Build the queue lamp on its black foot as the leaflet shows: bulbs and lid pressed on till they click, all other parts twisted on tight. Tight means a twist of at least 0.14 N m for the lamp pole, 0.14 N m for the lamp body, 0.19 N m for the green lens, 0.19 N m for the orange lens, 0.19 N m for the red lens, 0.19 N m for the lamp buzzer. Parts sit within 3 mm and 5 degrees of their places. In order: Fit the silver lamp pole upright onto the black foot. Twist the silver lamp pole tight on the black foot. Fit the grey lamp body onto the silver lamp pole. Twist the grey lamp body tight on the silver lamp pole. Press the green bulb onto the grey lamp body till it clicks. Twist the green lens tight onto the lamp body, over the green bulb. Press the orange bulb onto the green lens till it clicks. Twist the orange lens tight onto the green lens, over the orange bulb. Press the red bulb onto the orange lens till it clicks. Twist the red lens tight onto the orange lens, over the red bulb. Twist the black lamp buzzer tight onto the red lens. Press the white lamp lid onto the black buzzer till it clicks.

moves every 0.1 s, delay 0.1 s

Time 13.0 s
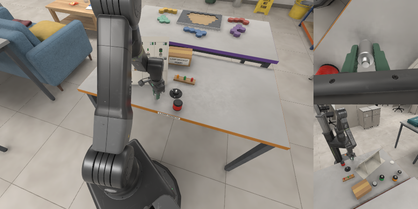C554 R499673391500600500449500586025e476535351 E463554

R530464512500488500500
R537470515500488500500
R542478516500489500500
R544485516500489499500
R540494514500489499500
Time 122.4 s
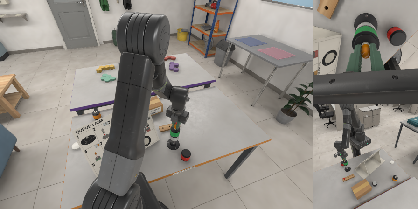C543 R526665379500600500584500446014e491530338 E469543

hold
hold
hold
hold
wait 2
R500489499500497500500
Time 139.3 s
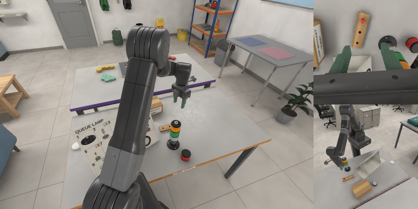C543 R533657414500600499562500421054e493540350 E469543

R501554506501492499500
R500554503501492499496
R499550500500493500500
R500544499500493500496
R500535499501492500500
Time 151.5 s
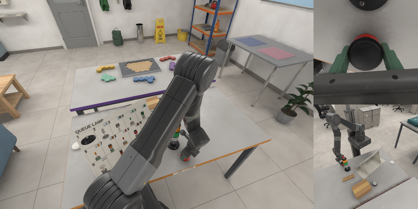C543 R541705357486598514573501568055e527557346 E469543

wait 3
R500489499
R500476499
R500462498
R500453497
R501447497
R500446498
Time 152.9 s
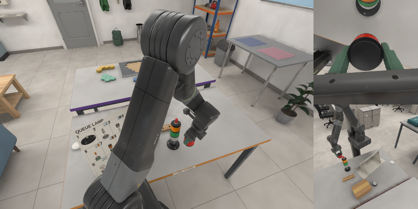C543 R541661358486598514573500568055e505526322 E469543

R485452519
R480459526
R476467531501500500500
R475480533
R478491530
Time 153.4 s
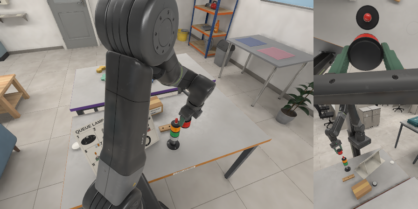C543 R532638370487598514573500568055e490518313 E469543

R484503521
R491509511
R496507503
R498502500
hold
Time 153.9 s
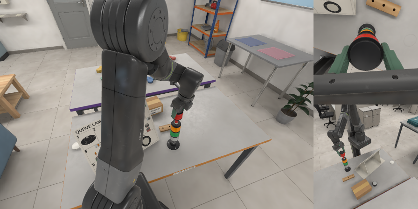C543 R525639379486598515573500568055e488519318 E469543

hold
R500511499
R501523498
R500528498
R499525499
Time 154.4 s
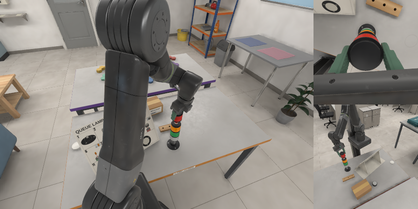C543 R525644379486598515573500568055e490521321 E469543

R499515499
hold
hold
hold
R499502500
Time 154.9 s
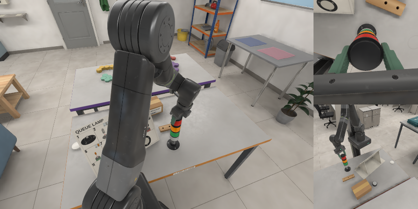C543 R525651379486598515573500568055e492523325 E469543

R499504500
R499505499
R500504499
hold
hold
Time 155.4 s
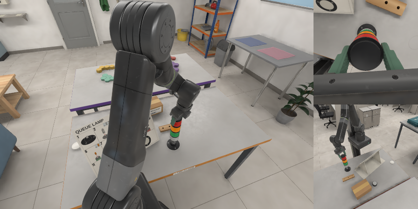C543 R525652379486598515573500568055e493524326 E469543

R499502499
hold
R499502499500500499510
hold
hold
hold
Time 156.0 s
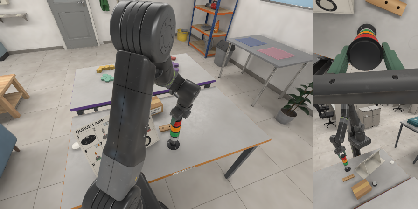C543 R525653379486598515573500568065e493524326 E469543

hold
hold
hold
R500499499496500497500
R500498499492500493500
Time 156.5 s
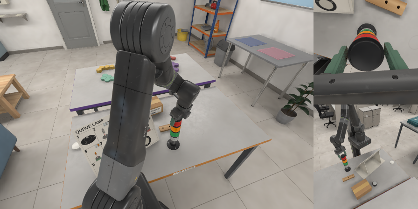C543 R525653379487598514573500568065e492524326 E469543

R499498500490500490500
R499498499491500491500
R500499499495500494500
hold
hold
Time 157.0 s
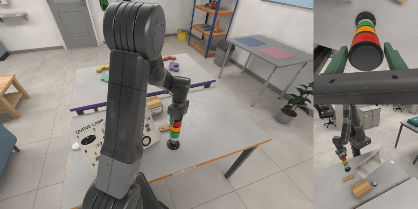C543 R526652379500600500573499568065e488524329 E469543

hold
R499499499500500500496
hold
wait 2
R500500500500500500496
hold
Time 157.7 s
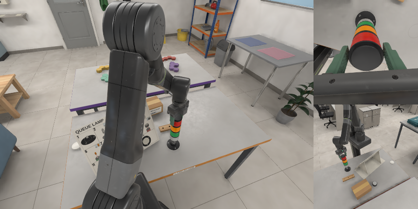C543 R526652379500600500573499568057e488524329 E469543

R499499499500500500496
hold
R499499499500500500496
hold
hold
R499501499
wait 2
R499501499500519501500
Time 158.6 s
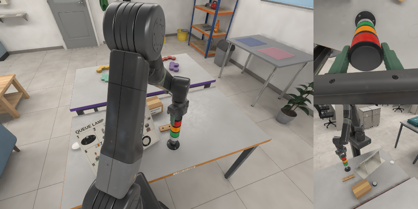C543 R526652379501600500573499568055e488525330 E469543

R499501499500537501500
R499501499500545501500
R499501499500546500500
R499501499500546500500
R499501499500545501500
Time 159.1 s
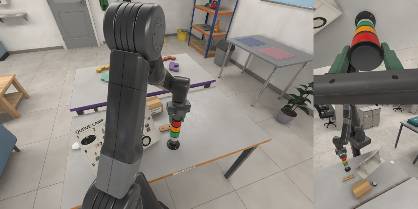C543 R526653379501600500600499506055e488525330 E469543

R499501499500545501500
R499501499500546500500
R499501499500546500500
R499501499501543500500
R499501499501527500500
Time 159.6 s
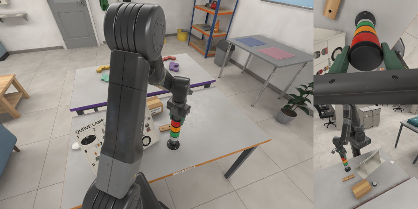C543 R526653379500600499572499430055e488525330 E469543

hold
R500501499500504500500
hold
hold
R499500499500502500519
hold
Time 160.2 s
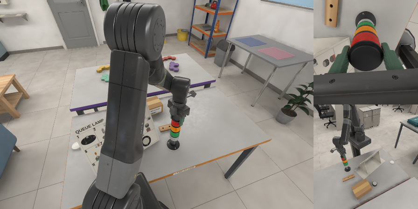C543 R526653379500600500561500420055e488525330 E469543

hold
hold
hold
hold
R499488499
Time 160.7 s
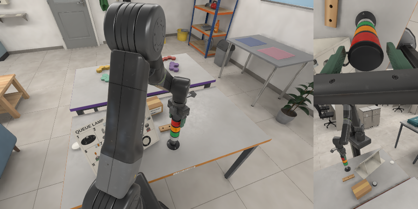C543 R526653379500600500559500419074e488525330 E469543

R499474500500501500512
R497461503500502500500
R494455508
R487456519500501500500
R480462529500502500500
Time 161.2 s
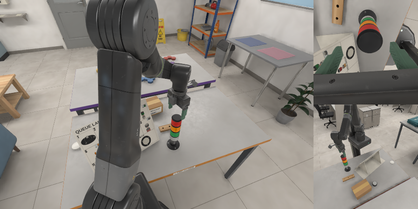C543 R524636382500600500558500418086e484520322 E469543

R475471538500502500500
R472480542500502500500
R471492545
R471501545500501500500
R471509544500502500500
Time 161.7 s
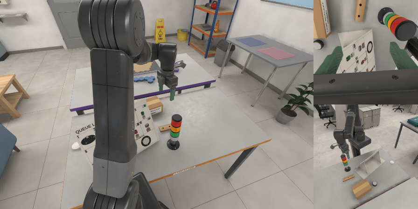C543 R510625404500600499555499416086e479522327 E469543

R470514543
R470520541501501501500
R471524538501502501500
R470528534501502500500
R469531531
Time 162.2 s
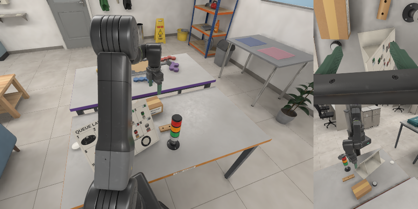C543 R495635426500600499552499415086e474533345 E469543

R469534528501501500500
R469535525501502500500
R468537521501502500500
R467538518501502500500
R466539514
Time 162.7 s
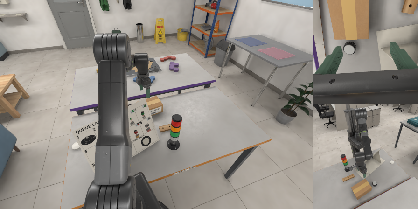C543 R478655441501600499550499413086e466548361 E469543

R465540510500501501500
R465541506500502501500
R466541503501502500500
R466541500501502500500
R467542498
